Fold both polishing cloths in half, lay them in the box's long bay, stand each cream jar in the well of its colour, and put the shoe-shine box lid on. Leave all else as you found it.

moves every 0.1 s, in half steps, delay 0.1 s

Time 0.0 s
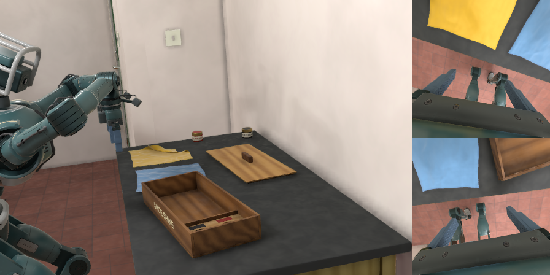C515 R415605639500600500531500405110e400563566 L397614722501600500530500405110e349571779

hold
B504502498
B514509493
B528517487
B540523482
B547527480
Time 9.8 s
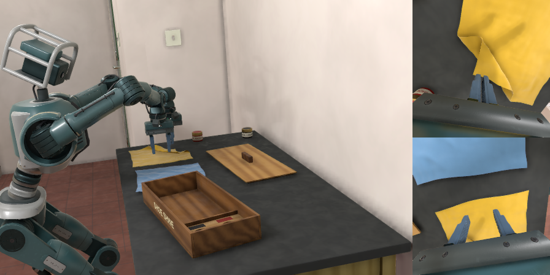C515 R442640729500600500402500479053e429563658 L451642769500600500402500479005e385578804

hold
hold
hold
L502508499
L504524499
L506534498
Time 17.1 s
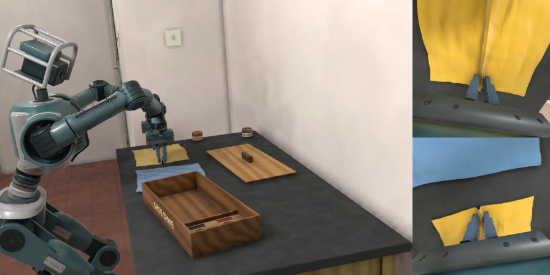C515 R442649727500600500402500482010e430567659 L433649778501600500402501482009e368584815

R502508499500500500497 L496510501499500503497
hold
R502510499498500501497 L496510500501500504497
hold
R502508499 L496510501499500503500
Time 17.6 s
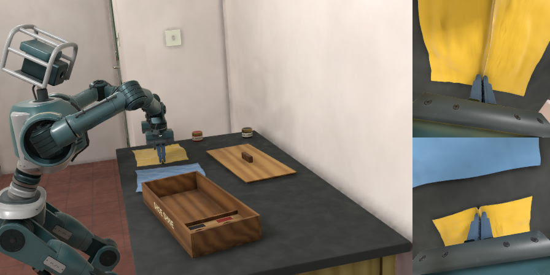C515 R442649727500600500402500482003e430567659 L433649778501600501402501482003e369584815

L496512500499500503504
hold
R502506499500498500504 L496508501
R502492499 L496494501
R503480497 L497480503
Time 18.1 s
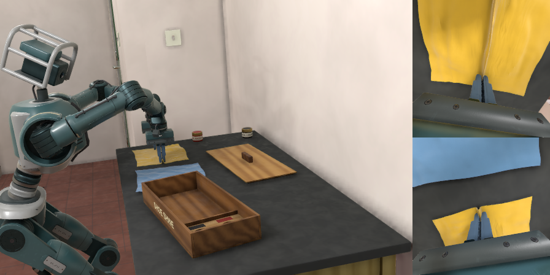C515 R442649727500600500402500481003e430567659 L433649778501600501402501482003e369584815

R501472497 L499472503
R500476496 L499476503
L499488503
hold
hold
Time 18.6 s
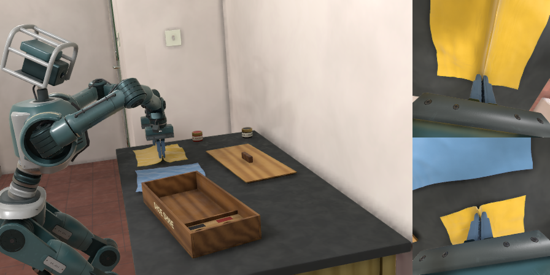C515 R442644727500600500402500481003e430565657 L433644778500600500402500482003e368583815

R501472497 L499474503
R501442497 L500444504
R501414497500502500500 L500416504
R501402497 L501400504e496466495
R503392497 L501392504e502456489
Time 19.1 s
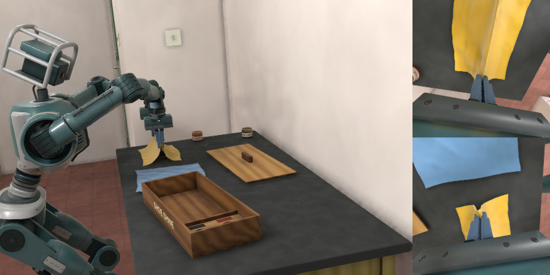C515 R442628727500600501402500482003e427558655 L433628778500600500402500482003e367578814

R503390492 L500390500
R507394480498498501500 L504394488503498501500
R516400464 L511402472503496501500
R527422438498496501500e490466452 L517424444502494499500
R538448415497494499500 L523448420502494499500
